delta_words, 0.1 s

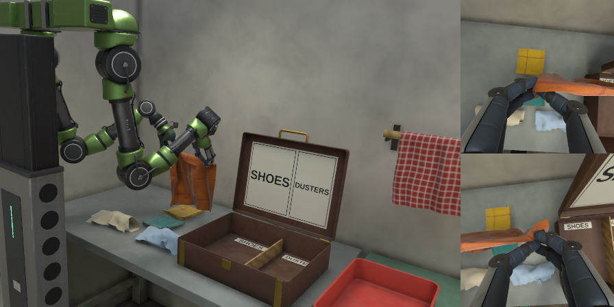R -77 429 1629, 24 91 33, 81 0 -59, 0, tips 0 -4 144, 12 4 147, -12 2 145. L -234 430 1742, 24 91 33, 81 0 -59, 0, tips 0 6 144, 12 -7 146, -12 -10 145. Base. Camera 1532, 1 23 97, 100 -5 0

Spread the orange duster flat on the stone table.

R left 4 up 2 away 3 tipaway 0t500510495i500489495m500494497 L left 5 away 3 tipaway 0t500496499i500505498m500501500 B500549500
